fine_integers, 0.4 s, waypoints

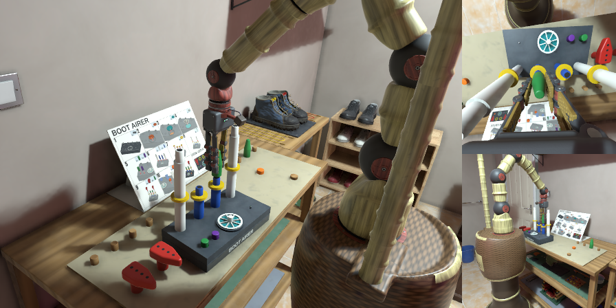R 493 62 222, -1 1 -100, 3 100 1, 30. Camera -84 816 741, 51 -73 -45, -80 -60 6
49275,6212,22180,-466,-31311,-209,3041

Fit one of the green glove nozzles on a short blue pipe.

49330,6010,22127,-466,-31306,-210,1762
